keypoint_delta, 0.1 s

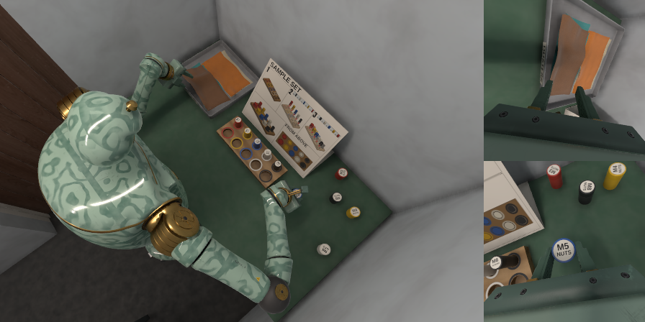R 202 1078 247, 51 82 26, 47 -1 -88, 41. L -253 1025 745, 41 85 32, 69 -52 50, 45. Base. Camera 1164, -1 94 34, 100 1 0

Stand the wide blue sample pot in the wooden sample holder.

R474499516498501498496501507 L500500500 B500500500
